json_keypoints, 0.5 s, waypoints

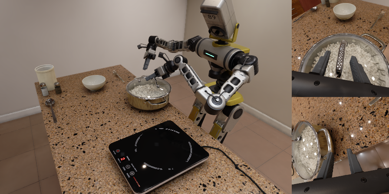R 391 -311 1035, 51 40 -76, -11 -85 -51, 31. L 470 -75 1075, 58 -56 -59, -79 -56 -25, 48. Camera 948 882 1590, -36 -77 -52, -90 43 0
{"right": {"points": [329.8, -358.3, 1126.7, 393.4, -288.8, 1048.1, 387.9, -332.4, 1021.8]}, "left": {"points": [400.4, -7.9, 1144.9, 443.4, -94.4, 1066.1, 497.1, -56.5, 1083.1]}}

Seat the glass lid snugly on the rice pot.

{"right": {"points": [330.2, -358.1, 1127.4, 393.5, -288.8, 1048.3, 387.9, -332.5, 1022.1]}, "left": {"points": [373.1, 3.1, 1209.2, 416.2, -83.1, 1130.1, 470.0, -45.4, 1147.4]}}
